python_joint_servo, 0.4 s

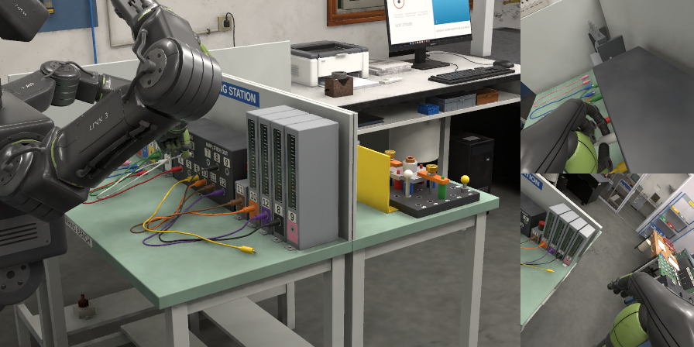R joints 142 49 -77 120 111 -105 75, 301 -165 441, 0 0 -100, 100 0 0, 96, tips 15 -12 123, 21 106 124, 4 106 125, -13 107 122, -28 104 102. L joints 97 44 -116 63 -118 76 -55, 621 480 96, 28 3 -96, 3 -100 -2, 0, tips 11 -36 105, 20 -58 108, 7 -45 62, -11 -43 56, -22 -41 51. Torso joints 379. Base. Camera -259 -1347 710, 50 81 -31, 85 -53 -3
right.servo_j([2.475, 0.862, -1.350, 2.100, 1.937, -1.837, 1.306])
right.gripper.move(0.096)
right.move_thumb(0.015, -0.012, 0.123)
right.move_index(0.021, 0.106, 0.124)
right.move_middle(0.004, 0.106, 0.125)
right.move_ring(-0.013, 0.107, 0.122)
right.move_little(-0.028, 0.104, 0.102)
left.servo_j([1.687, 0.766, -2.028, 1.100, -2.063, 1.331, -0.964])
left.gripper.move(0.000)
left.move_thumb(0.011, -0.036, 0.105)
left.move_index(0.020, -0.058, 0.108)
left.move_middle(0.007, -0.045, 0.062)
left.move_ring(-0.011, -0.043, 0.056)
left.move_little(-0.022, -0.041, 0.051)
torso.move(0.379)
base.move(0.000, 0.000, 0.000)

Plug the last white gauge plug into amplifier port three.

right.servo_j([2.474, 0.863, -1.351, 2.099, 1.936, -1.836, 1.304])
left.servo_j([1.686, 0.762, -2.026, 1.093, -2.061, 1.331, -0.968])
left.move_thumb(0.012, -0.038, 0.104)
left.move_index(0.020, -0.054, 0.106)
left.move_middle(0.007, -0.045, 0.063)
left.move_little(-0.021, -0.041, 0.051)
base.move(0.000, 0.000, -0.001)
